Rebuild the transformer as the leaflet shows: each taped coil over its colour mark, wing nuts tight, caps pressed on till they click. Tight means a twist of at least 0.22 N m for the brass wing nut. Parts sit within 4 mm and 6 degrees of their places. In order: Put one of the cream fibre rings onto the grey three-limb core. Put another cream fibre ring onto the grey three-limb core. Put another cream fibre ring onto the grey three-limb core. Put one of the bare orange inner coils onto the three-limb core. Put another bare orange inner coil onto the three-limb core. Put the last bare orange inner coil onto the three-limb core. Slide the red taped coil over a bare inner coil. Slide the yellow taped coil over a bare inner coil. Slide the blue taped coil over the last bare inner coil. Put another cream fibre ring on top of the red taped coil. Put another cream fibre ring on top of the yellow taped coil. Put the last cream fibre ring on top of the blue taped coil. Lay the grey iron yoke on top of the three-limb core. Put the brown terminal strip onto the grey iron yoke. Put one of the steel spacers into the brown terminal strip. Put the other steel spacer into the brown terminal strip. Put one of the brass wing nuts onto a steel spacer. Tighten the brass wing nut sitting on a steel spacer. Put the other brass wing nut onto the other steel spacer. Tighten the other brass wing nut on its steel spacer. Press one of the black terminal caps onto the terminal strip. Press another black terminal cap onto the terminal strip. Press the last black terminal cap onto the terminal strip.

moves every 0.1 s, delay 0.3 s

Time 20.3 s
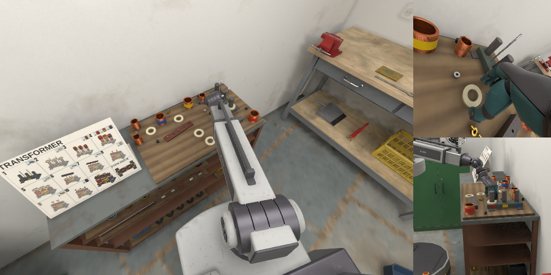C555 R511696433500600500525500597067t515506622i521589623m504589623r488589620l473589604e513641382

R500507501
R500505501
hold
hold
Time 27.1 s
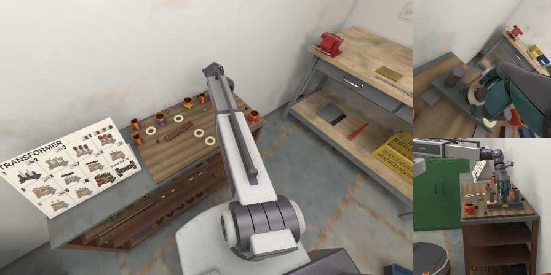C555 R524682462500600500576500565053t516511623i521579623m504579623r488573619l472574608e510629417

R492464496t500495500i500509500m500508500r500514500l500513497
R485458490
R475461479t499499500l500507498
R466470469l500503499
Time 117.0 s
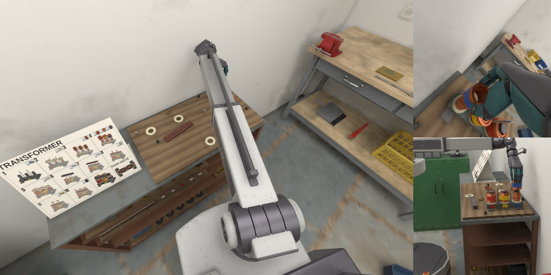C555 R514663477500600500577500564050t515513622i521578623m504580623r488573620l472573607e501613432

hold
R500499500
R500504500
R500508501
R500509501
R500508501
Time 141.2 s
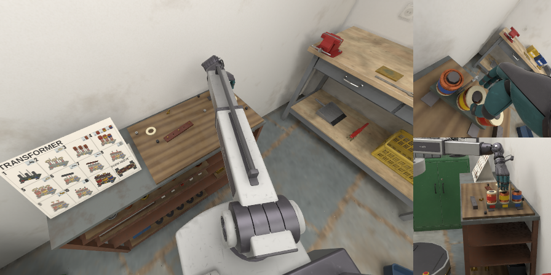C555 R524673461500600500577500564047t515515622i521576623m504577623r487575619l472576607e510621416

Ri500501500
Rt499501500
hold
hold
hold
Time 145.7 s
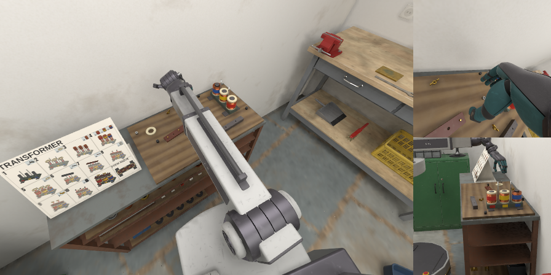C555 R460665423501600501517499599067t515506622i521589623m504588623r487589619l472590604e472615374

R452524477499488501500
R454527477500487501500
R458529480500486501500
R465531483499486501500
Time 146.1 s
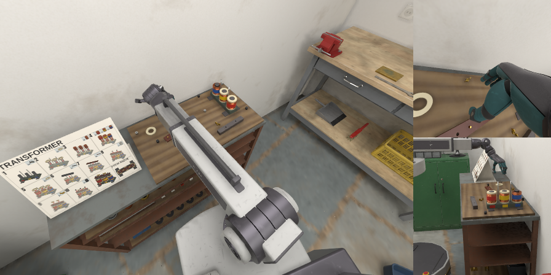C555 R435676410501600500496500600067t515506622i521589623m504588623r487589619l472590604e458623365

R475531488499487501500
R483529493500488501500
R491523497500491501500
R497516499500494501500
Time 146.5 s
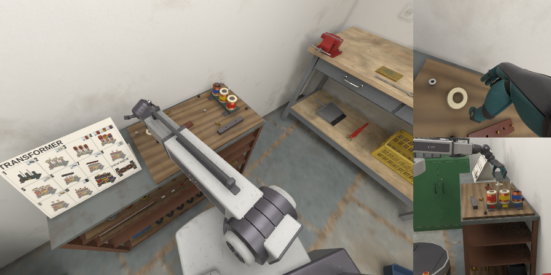C555 R422688403501600500478500598067t515506622i521589623m504588623r487589619l472590604e449634359

R500508500
hold
R501501501499500500500
hold
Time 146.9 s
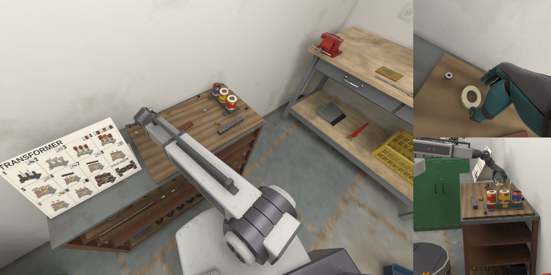C555 R420695401500600501468499595067t515506622i521589623m504588623r487589619l472590604e449640359

hold
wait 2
R498506498
R496512496
R496511497
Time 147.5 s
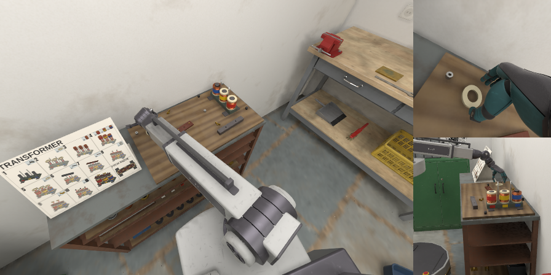C555 R420696401500600500468500595067t515506622i521589623m504588623r487589619l472590604e449640359

R498508499
R500507500
R501506501
hold
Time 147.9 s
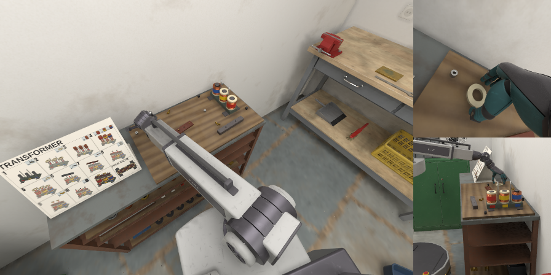C555 R418700400500600500468500595067t515506622i521589623m504588623r487589619l472590604e448644358

hold
hold
Rt500503500i500494500m500497500r500496500l500497501
Rt500507500i500490500m500493500r500492500l500494502
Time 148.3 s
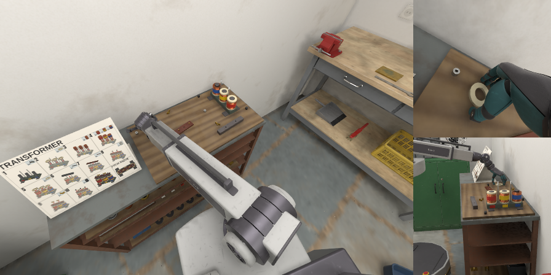C555 R418702400500600499468501595067t515506622i521589623m504588623r487589619l472590604e448645359

Rt500510500i500493500m500490500r500489500l500491503
Rt500511500i500494500m500490500r500495500l500491502
Rt500509500i500495500m500495500r500495500l500496501
Rt500499500i500498500m500499499r500496500l500496501
Ri500498500r500495500l500497501
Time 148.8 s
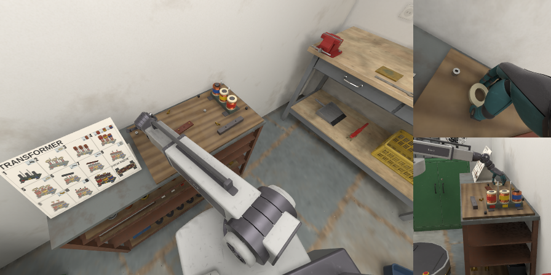C555 R418701400500600500468501595054t515512622i521580623m504581623r487579619l472581607e448645359

hold
Ri500499500
Rt500501500i500498500m501498500r500498500l500498500
hold
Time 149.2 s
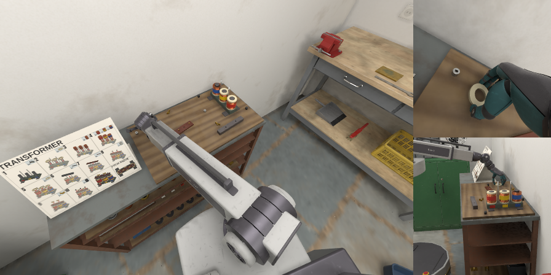C555 R418702400500600500468501595053t515511622i521579623m504580622r488574619l472575607e448645359

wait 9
R501493501501501500500
R503485503501503500500
R511481509500509501500
R521479516500516501500t500501500i500497500m500498500r500504500l500504500
R532477525500518500500t500501500
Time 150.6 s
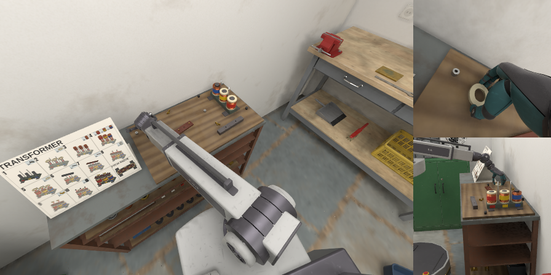C555 R418699400500600500469500595053t515511622i521579623m504580623r488573619l472575607e448643358

R539477530500516499500i500499500r500503500
R526486521500510499500t500504500m500498500
R509496508t500505500
hold
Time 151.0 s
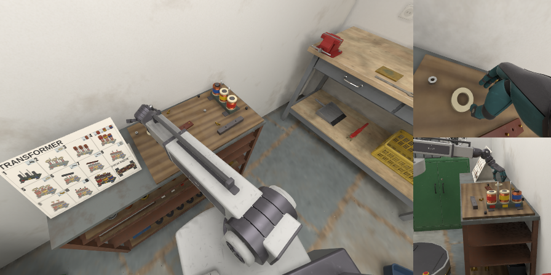C555 R429690408499600500491500600049t515512622i521576623m504578623r487576619l472578607e453634365

R501500501500500500500t500501500
Ri500501500m500501500
Rt500501500
Rt500503500i500499500m499500500
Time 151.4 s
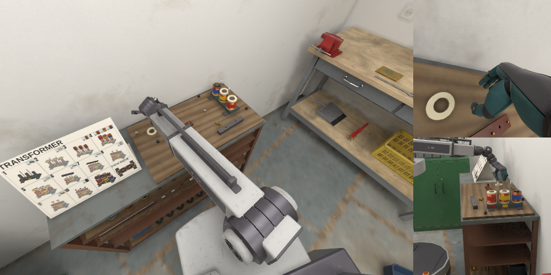C555 R433687412500600500497500600044t515517622i521576623m504576622r487577619l472579607e454633366

Rm500499500
Rt500501500i500501500m500501500
Ri500501500m500500501
hold
Rm500499500
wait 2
R496498496500495500500t500498500i500502500m500503500r500503500l500502500
R490498491500490500500t500494500i500506500m500507500r500506500l500506499
R483505484500489500500t500491500i500509500m500510500r500509500l500508498
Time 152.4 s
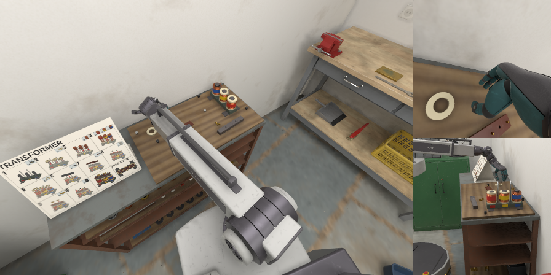C555 R433687412500600500497500600042t515519622i521576623m504576623r487577619l472579607e454633366

R479513480500488500500t500490500i500509500m500510500r500510500l500508498
R480515481500489500500i500507500l500506498
R484515485499491500500
R490513491499492501500
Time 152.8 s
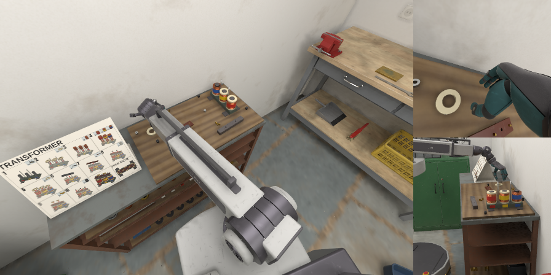C555 R427689406500600500483500599056t515512622i521583623m504584623r487584619l472585606e452635361

R496509496500494501500
R500505499500497500500
hold
hold
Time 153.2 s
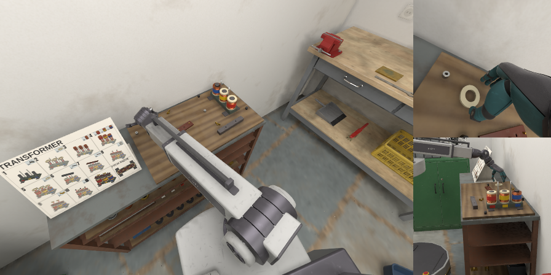C555 R421695400500600500470500595066t515507622i521589623m504588623r487589619l472589604e451640358

hold
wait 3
R497506499
R495511498499500501500
R496511499
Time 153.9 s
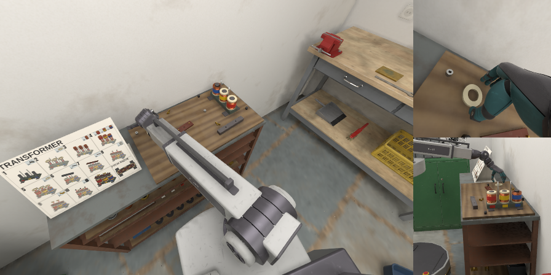C555 R421696400500600500468500595066t515507622i521589623m504588623r487589619l472589604e451640358

R499509500
R501508500
R501506501
hold
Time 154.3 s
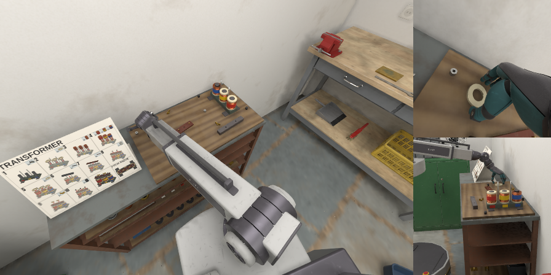C555 R419700399500600499468500595066t515507622i521589623m504588623r487589619l472589604e449644358

R500502501
hold
hold
Rt500501500i500499500m500498500r500498500l500499500
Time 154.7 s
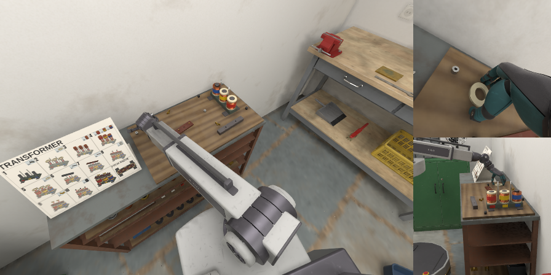C555 R419702399500600499468501595067t515507622i521589623m504588623r487589619l472589604e449645358

Rt500505500i500495500m500495500r500494500l500495501
Rt500508500i500492500m500491500r500491500l500493502
Rt500512500i500490500m500489500
Ri500495500m500495500r500495500l500496501
R501502501i500495500m500495500r500496500l500495501
Rt501500500i500499500m500499500r500495500l500498501
Rl500496501
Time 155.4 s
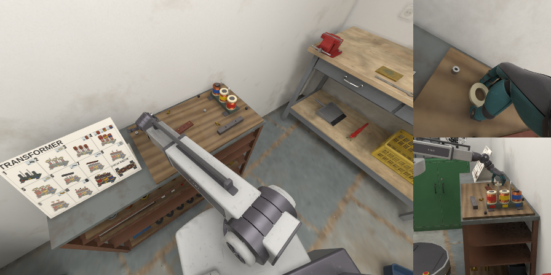C555 R419701399500600499468501595054t514511622i521580623m504580623r487580619l472583606e449645358

hold
hold
Rt500503500i500497500m500497500r500498500l500497500
hold
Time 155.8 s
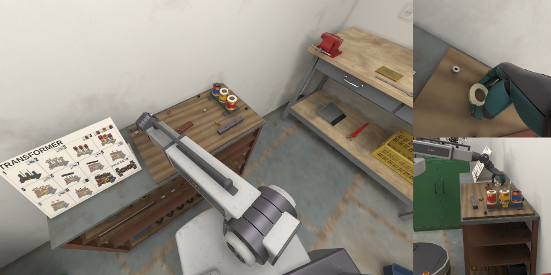C555 R419701399500600499468501595053t515511622i521579623m504580623r487576619l472579607e449645358

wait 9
R501501501
hold
R500500501
R500499501
R501498501
R501496501
R501495501
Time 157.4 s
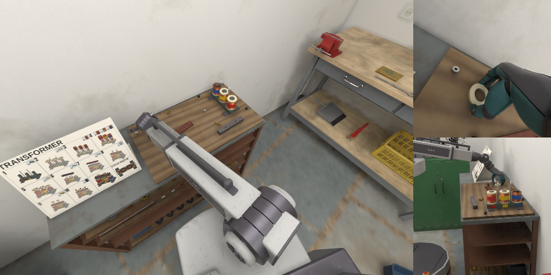C555 R419701399500600499468501595052t515512623i521579623m504580623r488573619l472575607e449645358

R501494501
R501494501
hold
hold
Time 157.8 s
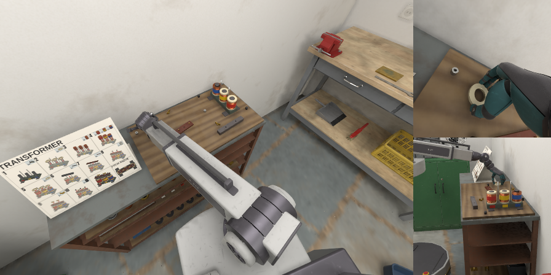C555 R419700399500600499468500595052t515512623i521579623m504579623r488573619l472575607e449643358

hold
R505493504500505500500
R511487509500512500500
R523481519500516500500
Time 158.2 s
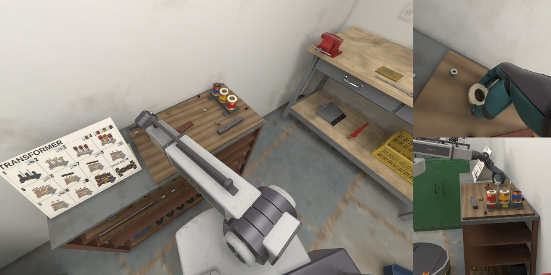C555 R419698399500600499468500595052t515512623i521579623m504579623r488573619l472575607e449642358

R535477528500517500500
R542476534500517500500
R545477536500515499500
R546478537500514499500
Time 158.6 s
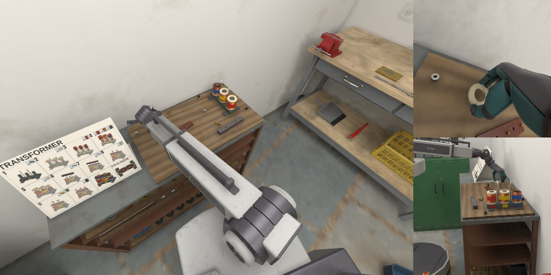C555 R429690407499600500490500599052t515512623i521578623m504579623r488573619l472575607e453636363

R547479537500513499500
R547479538500512500500
R547480538501511500500
R547481538501511499500t500504499i500496500m500496499r500503500l500503500
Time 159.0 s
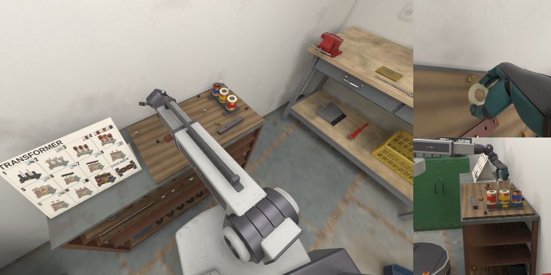C555 R448680423499600499512501599052t515512623i521578623m504579623r488573619l472575607e463627376

R547482537500511499500
R545482536500511499500t500502500i499500500m500499500
R528489523500507499500t500501500i500501500
R509497508t500502500i500502500m500502500r500501500l501501500
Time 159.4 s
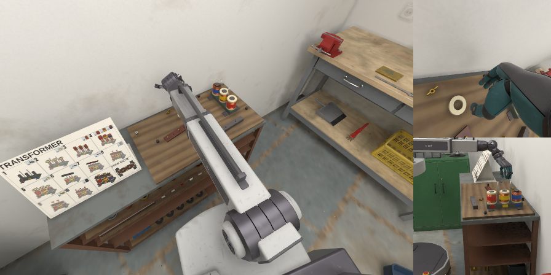C555 R468672440499600499529501596044t515516622i521574623m504575622r487575619l472577607e476620391

Rt500502500m500501500
R500500500501500500500
R500500500
hold
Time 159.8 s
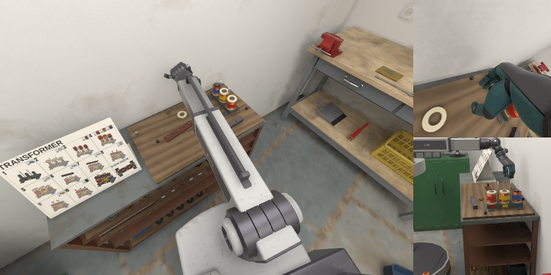C555 R475669446500600499534501594043t515518622i521576623m504576623r487577619l473579607e480618397

R501500501
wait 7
R499499500500494500500t500497500i500503500m500503500r500503500l500502500
R497500498500488500500t500494500i500506500m500506500r500506500l500506499
R493508494500482500500t500491500i500509500m500509500r500509500l500508498
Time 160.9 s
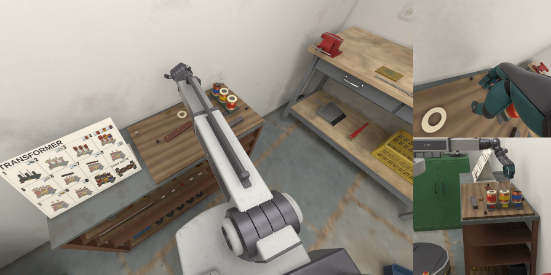C555 R475669446500600500534500594043t515519622i521576623m504577623r487577619l473579607e480618396

R487518490500476500500t500490500i500510500m500509500r500510500l500508498
R482530485500473500500l499506498
R479539483500472500500
R479540484500473501500r500501500
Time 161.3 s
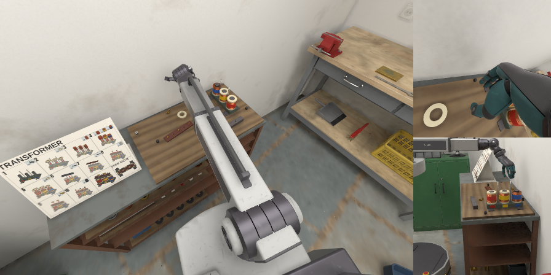C555 R473671444500600500513500599057t515512622i521583623m504584623r487584619l473585605e484621393

R482537486499475501500m500501500
R488529490500479501500
R493520494500483501500
R496512497500488501500
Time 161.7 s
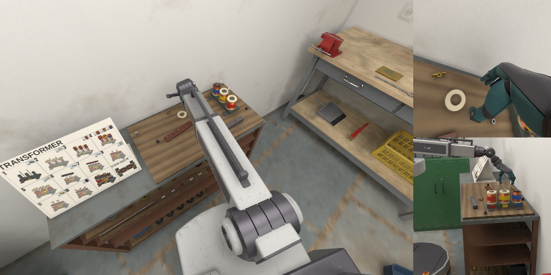C555 R464687437500600500472500596067t515507622i521589623m504588623r487589619l472590604e486635389

R499507499500492501500
R500503500499496500500
hold
hold
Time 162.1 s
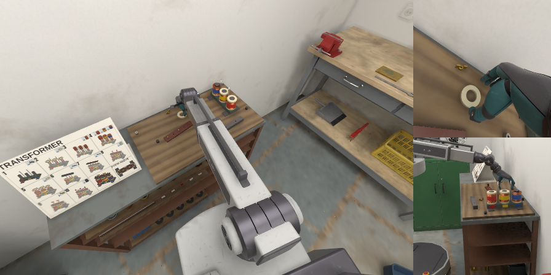C555 R461695434500600501450499587067t515506622i521589623m504589623r487589619l472590604e488640389

hold
hold
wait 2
R498507498
R496513496
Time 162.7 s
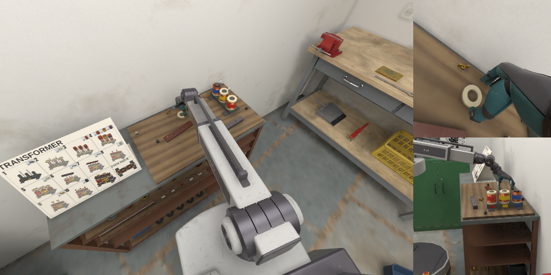C555 R461695434500600500449500586067t515506622i521589623m504589623r487589619l472590604e488640390

R497513497500499500500
R499509500
R500507501
R501505500
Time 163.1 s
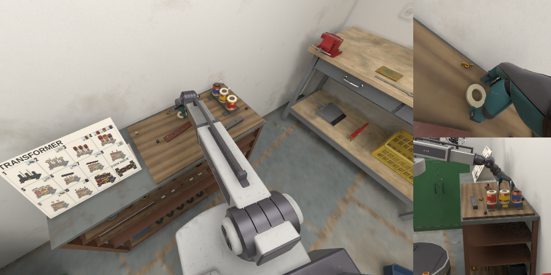C555 R460700432500600500448500585067t515506622i521589623m504589623r487589619l472590604e487644389

R501503500
hold
hold
Rt500502500i500497500m500496500r500496500l500497501
